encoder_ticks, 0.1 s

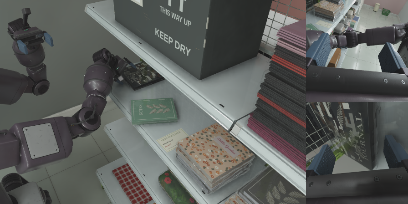R joints 85 6 -38 61 16 -83 -37, 806 113 1029, 67 0 -74, -74 0 -67, 94. L joints 57 28 17 141 -86 81 11, 436 124 1289, 18 -98 -7, -98 -18 4, 94. Torso joints 194. Camera 294 -925 1788, 42 65 -64, 84 -54 0
3017,2114,1612,2737,2230,1101,1623,94,2696,2365,2245,3652,1072,2975,2172,94,194

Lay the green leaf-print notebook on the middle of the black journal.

3017,2116,1613,2741,2230,1098,1623,94,2697,2365,2245,3653,1072,2975,2173,94,194
